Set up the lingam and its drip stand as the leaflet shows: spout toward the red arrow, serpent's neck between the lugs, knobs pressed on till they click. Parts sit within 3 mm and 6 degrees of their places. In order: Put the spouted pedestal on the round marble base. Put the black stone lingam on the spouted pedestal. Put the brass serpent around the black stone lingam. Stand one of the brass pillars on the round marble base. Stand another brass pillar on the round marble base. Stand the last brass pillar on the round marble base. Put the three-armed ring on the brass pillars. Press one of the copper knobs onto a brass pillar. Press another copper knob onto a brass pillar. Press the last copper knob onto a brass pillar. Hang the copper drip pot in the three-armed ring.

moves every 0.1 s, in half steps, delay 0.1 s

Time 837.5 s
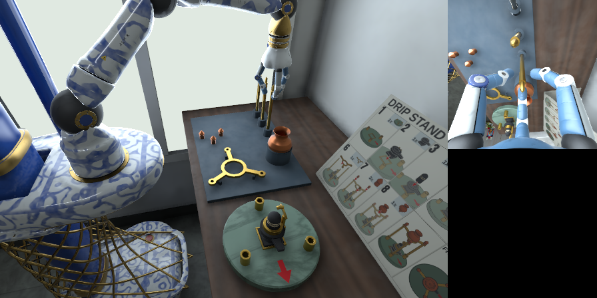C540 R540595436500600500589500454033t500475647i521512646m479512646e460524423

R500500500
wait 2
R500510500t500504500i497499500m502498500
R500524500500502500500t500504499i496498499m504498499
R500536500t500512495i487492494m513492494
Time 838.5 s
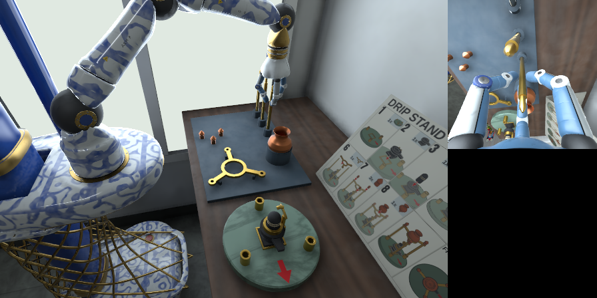C540 R540605437500600500588500453017t500483645i514508644m486508644e461526424

Rt500505498i493496497m507496497
Rt500504498i494497497m507497497
R499500498t500509496i490494494m511494494
Rt500515492i482490488m518490488
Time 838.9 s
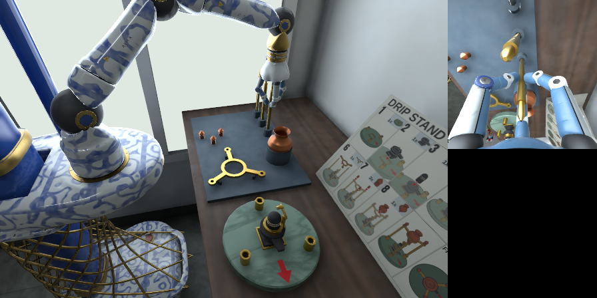C540 R540606437500600500588500453009t500487644i510506643m490506643e461526424

Rt500519490i478487484m522487484
Rt500518489i478487483
hold
Ri478487483
hold
R500496500
R500482500
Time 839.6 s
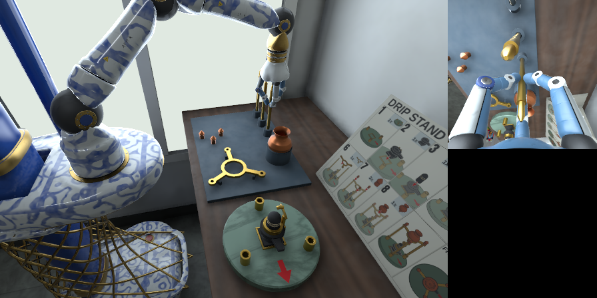C540 R540606436500600500588500453006t500488644i509505643m491505643e461526424

R499462498
R498440489
R494428477500502500500
R486436447500506500500
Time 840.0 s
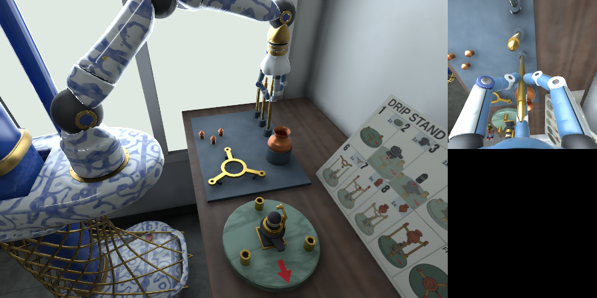C540 R540598436500600500588500453006t500488644i509505643m491505643e460524423

R477450419500510500500
R471464402499510503500e469458465
R470472397499510503500e471462467
R473480398498510501500
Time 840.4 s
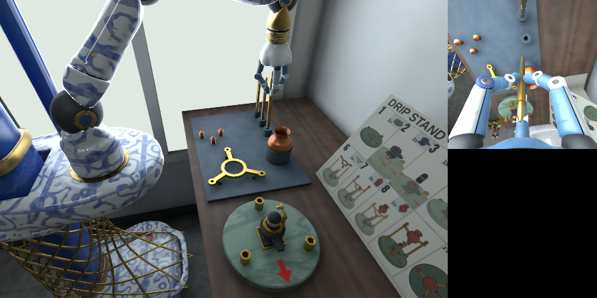C540 R534587418500600501585500447006t500488644i509505643m491505643e453513414

R473482395498512501500
R477484393498512501500
R483486391500512500500
R489488390500512500500
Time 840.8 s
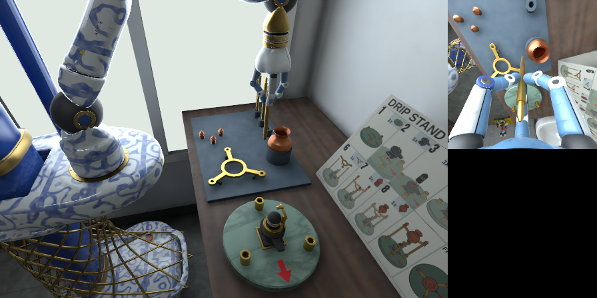C540 R529584399500600501581500441006t500488644i509505643m491505643e449508407

R493490389498512501500
R500492392498512501500
R507496392498512501500
R515498389498512501500
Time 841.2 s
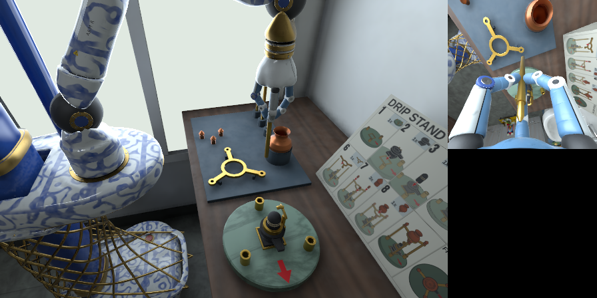C540 R527582376500600501575501434006t500488644i509505643m491505643e451507400

R519502391500512500500e549526469
R525504394500512500500
R529506396500512500500
R531508395500510500500
